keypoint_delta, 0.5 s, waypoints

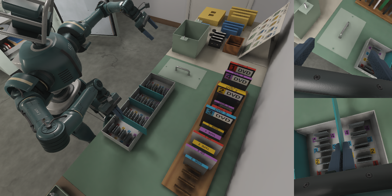R -183 760 466, 50 80 -32, -54 0 -84, 3. L 0 599 960, 68 71 -17, -24 0 -97, 110. Base. Camera 892, -6 79 61, 100 7 0

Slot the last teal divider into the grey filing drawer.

R463497533495502498501502506 L500500499 B500500500
